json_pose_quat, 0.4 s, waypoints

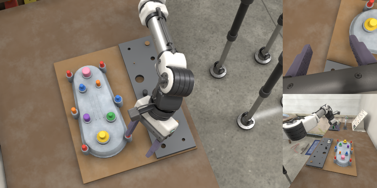R 793 359 164, 51 22 -84, 37 -93 -1, 70. Base. Camera 885 650 1134, -14 -39 -91, -93 36 -1
{"arm": {"position": [0.793, 0.359, 0.164], "rotation": [0.061, -0.941, -0.181, -0.280], "gripper": 0.070}, "base": [0.000, 0.000, 0.000]}

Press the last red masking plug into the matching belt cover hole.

{"arm": {"position": [0.779, 0.366, 0.165], "rotation": [0.061, -0.941, -0.181, -0.279]}}
